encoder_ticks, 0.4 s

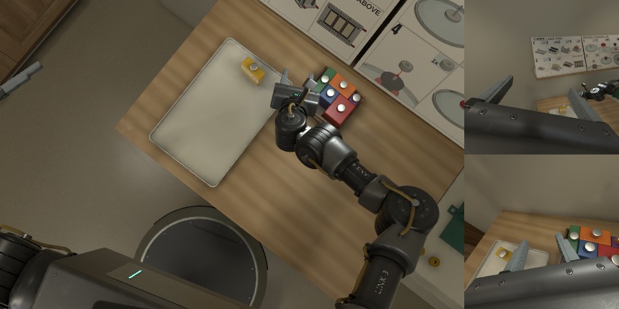R joints 63 18 -100 84 -9 -57 -77, 672 -63 969, 80 12 -59, 15 -99 0, 54. L joints -19 59 65 139 -53 8 -99, 420 416 1384, 86 -50 -7, -50 -83 -26, 110. Torso joints 905. Camera 285 -33 2123, 12 5 -99, 37 -93 0
2769,2256,905,3001,1945,1402,1171,54,1834,2716,2782,3626,1444,2139,927,110,905

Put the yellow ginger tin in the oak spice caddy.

2707,2077,958,2891,1928,1219,1221,54,1834,2716,2782,3625,1444,2139,926,110,905
